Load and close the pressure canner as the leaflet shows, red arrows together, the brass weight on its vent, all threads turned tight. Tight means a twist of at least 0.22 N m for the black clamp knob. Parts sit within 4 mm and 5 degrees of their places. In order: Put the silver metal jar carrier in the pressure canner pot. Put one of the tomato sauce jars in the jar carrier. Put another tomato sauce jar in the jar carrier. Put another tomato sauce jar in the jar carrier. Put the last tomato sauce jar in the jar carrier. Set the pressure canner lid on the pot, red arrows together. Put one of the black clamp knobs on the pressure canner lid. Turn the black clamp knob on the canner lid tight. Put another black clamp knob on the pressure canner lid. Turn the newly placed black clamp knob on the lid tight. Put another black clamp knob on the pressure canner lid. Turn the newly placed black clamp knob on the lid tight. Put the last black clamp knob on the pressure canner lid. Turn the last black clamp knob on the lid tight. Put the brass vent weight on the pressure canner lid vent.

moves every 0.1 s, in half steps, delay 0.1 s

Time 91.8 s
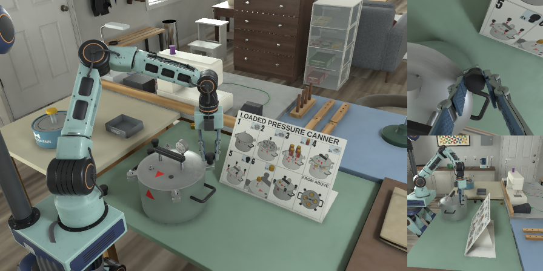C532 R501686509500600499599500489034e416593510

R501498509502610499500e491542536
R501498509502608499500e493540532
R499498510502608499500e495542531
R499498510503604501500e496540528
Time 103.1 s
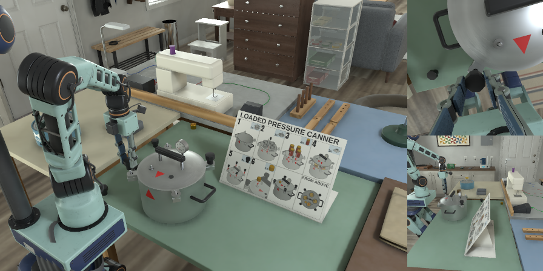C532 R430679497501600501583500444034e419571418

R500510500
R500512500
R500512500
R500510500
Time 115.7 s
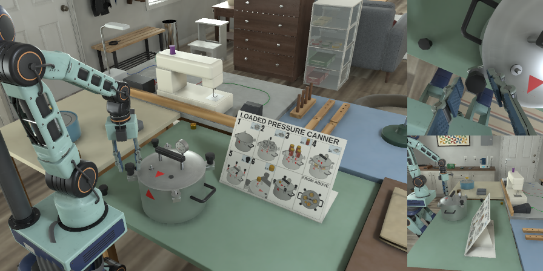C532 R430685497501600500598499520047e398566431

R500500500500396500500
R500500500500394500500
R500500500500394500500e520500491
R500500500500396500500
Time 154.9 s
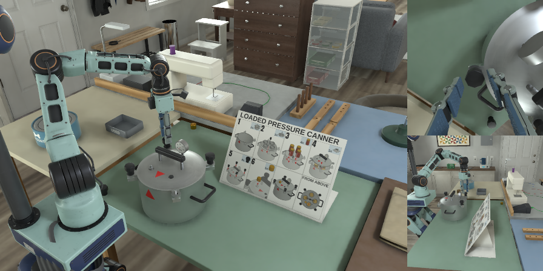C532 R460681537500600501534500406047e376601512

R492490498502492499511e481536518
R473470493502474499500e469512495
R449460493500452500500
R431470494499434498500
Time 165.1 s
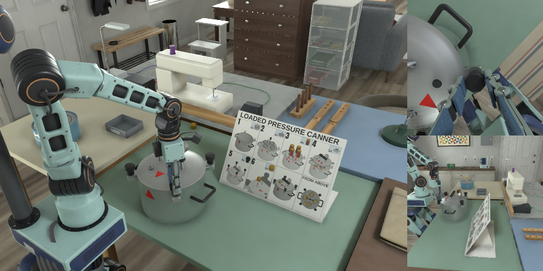C532 R472684468501600500535500406034e414570418

hold
R501500502500546500500
R501502502501590502500
R499502503500604500500
R499502503500608500500
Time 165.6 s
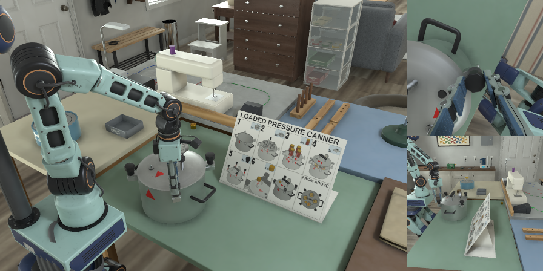C532 R472684468501600500494500400034e412568423

R499502503502610499500
R499502503500608500500
R499502503501606502500
R499502503503608501500
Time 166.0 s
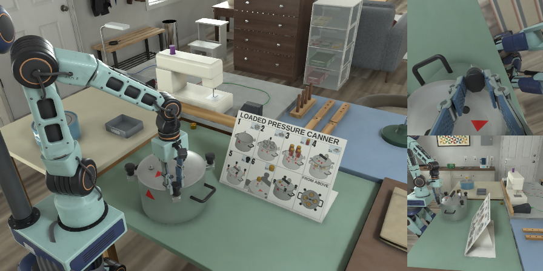C532 R472684468501600500423501436034e408566432

R499502503502606499500
R499500503500606500500
R499500503500606500500
R499500503502608499500
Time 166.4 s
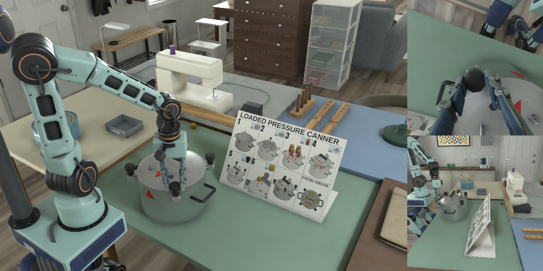C532 R472684468501600500401501512034e406565435

R499500503503608501500
R500500504501608502500
R500500504500608500500
R500500504503606501500
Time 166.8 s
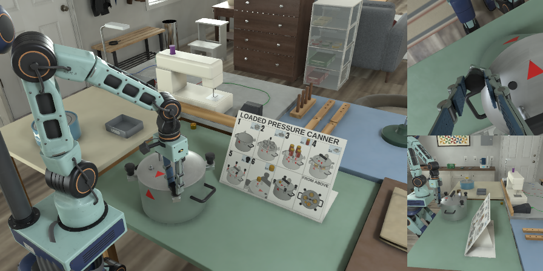C532 R472684468501600500440501580034e406565438

R500500504503606501500
R500500504502608499500
R500500504502610499500
R500500504503608501500
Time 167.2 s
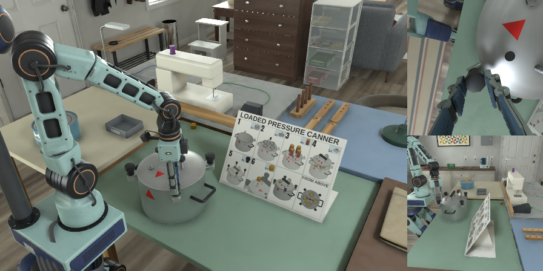C532 R472684468501600500516500599034e405565439

R500500504503608501500
R500500504502608499500
R500500504502608499500
R500500504502606499500
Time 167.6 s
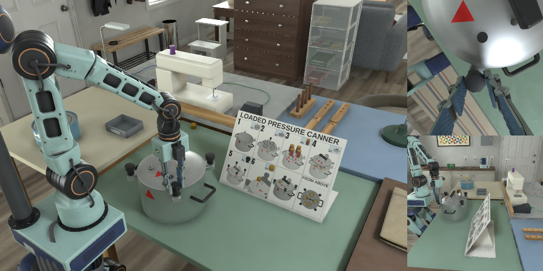C532 R472684468501600500583499556034e405565440

R500500504502608499500
R500500504502608499500
R500500504502606499500
R500500504502608499500
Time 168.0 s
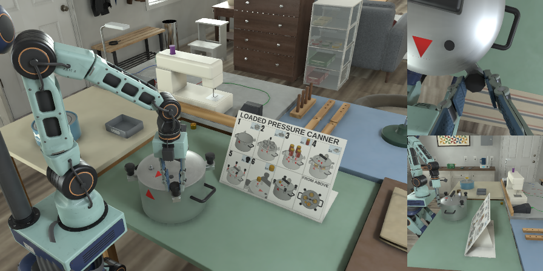C532 R472684468501600500598499480034e404565441

R500500504502608499500
R499500503502602499500
R501500502502568499500
R501500502502530499500
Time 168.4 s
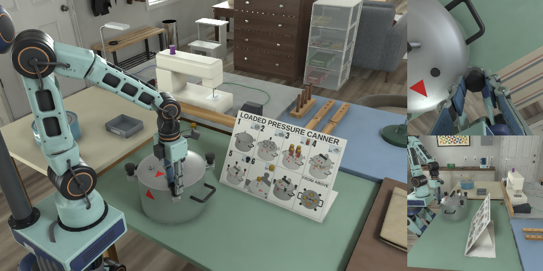C532 R472684468501600500562499422034e404565442

R502500503502514499500
R502500503502510499500
R502498503502508499500e494498513
R502500503502510499500e490498522
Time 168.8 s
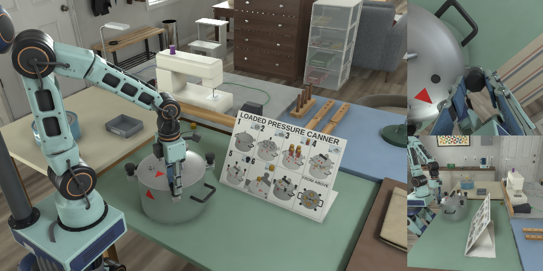C532 R472684468501600500547500412034e404565442

R502500503502510499500e491500524
R502498503502508499500e490500519
R502498503502510499500e489500520
R502500503502510499500e491502524
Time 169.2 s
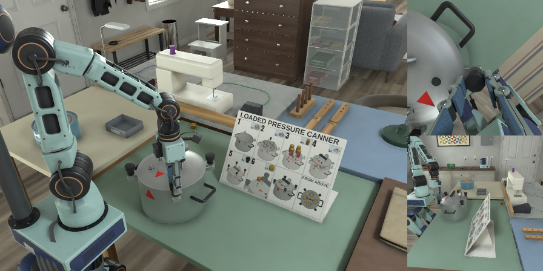C532 R472684468501600500540500408034e402565447

R500498504502510499500e489502525
R500498504502508499500e489502525
R500498504502508499500e490502527
R500500504502510499500e491502528
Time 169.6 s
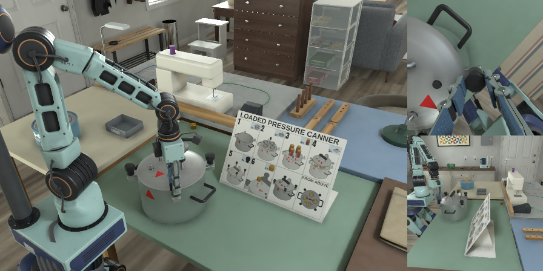C532 R472685468501600500533500405034e401565452

R500500504502510499500e493504527
R500500504502508499500e494504525
R500500504500508500500e494504525
R500500504500510500500e495504524
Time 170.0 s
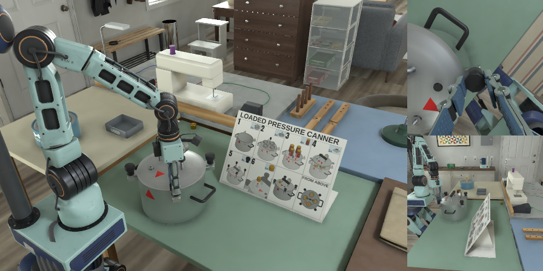C532 R472685468501600500525500403034e399565457

R500500504502510499500e493504523
R500500504502508499500e494504522
R500500504500508500513e496506521
R500500504500508500500e497506518
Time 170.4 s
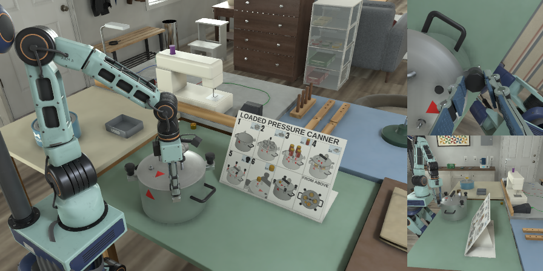C532 R472685468501600500517500402034e398566462

R500500504502480499500e497504518
R500500500500434500500e502500499
R502500499500402500500
R502500499500390500500
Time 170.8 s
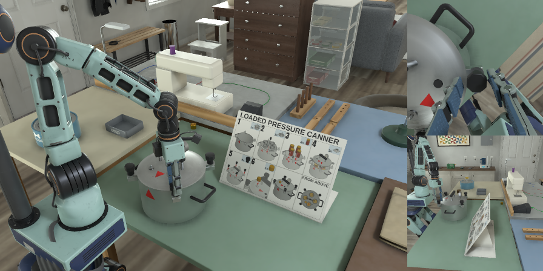C532 R472685468501600500545500411047e398567464

R500500500499390498500
R500500500499392498500
R500500500500392500500
R502500499500390500500
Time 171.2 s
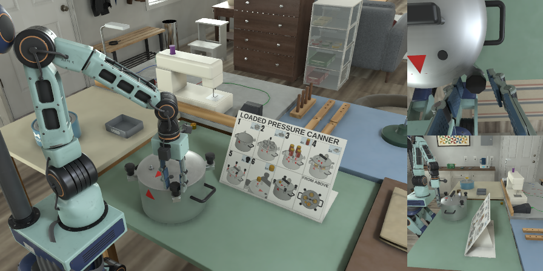C532 R472685468501600500596499472047e399566457

R500500500499390498500
R498500501499392498500
R500500500500392500500
R502500499500390500500
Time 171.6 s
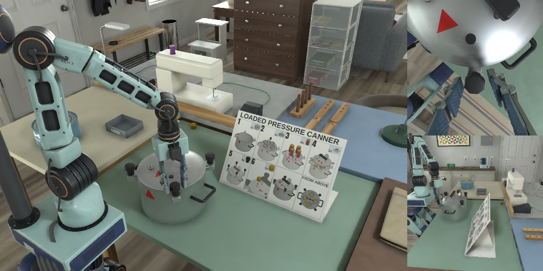C532 R472685468501600500586499552047e400565454

R500500500500390500500
R498500501499390498500
R500500500499390498500e498500501
R500500500499392498500
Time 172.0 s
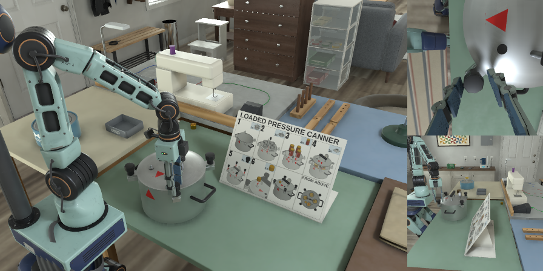C532 R472685469501600501520499598047e401565452

R500500500499390498500
R498500501498390501500
R500500500498390501500
R500500500500392500500
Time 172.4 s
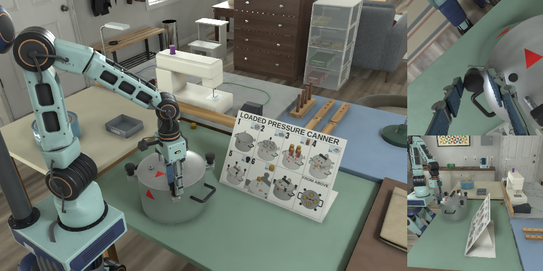C532 R472685469501600500450500587047e401565451

R497500499499390498500
R497500499499390498500
R500500500500390500500
R502500499500390500500
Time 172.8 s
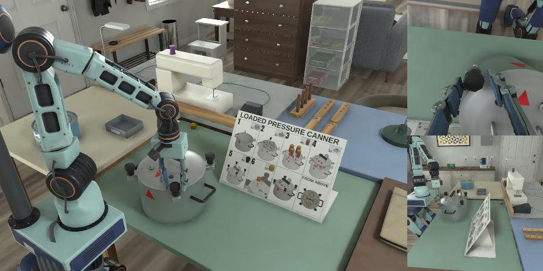C532 R472685469501600500401501513047e401565450

R502500499499390498500
R500500500499392498500
R498500501500392500500e499500503
R500500500500390500500
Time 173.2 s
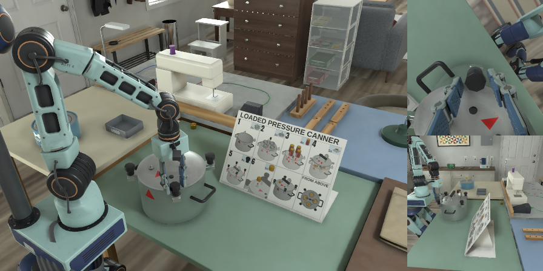C532 R472685468501600500423501436047e401565449

R501500497499392498500
R499500498499390498500
R500500500500412500477
R501500502500454500500
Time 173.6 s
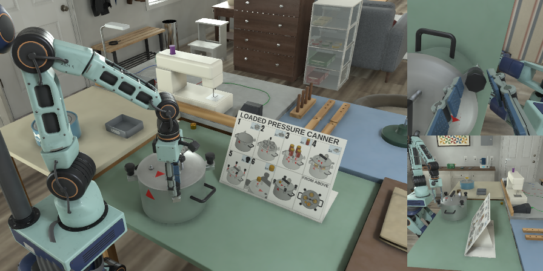C532 R472685468501600500492500400047e401565449

R500500500500484500500
hold
R499500503500500500500
hold
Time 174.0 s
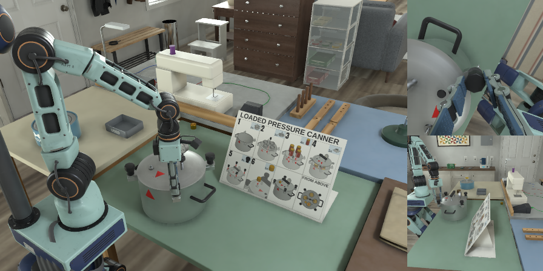C532 R472685468501600500506500400034e402565448

hold
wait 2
R499500503500544500500
R499500503500590500500
R499500503501608502500
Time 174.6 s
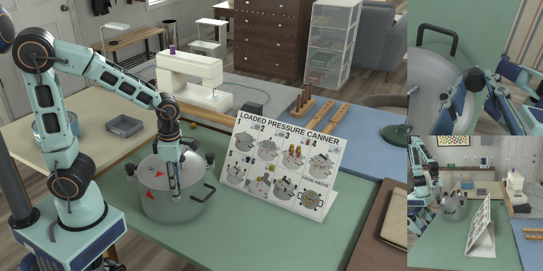C532 R472685468501600500484500401034e402565448

R500500504501608502500
R500500504501610502500
R500500504500608500500e496500509
R500500504500608500500
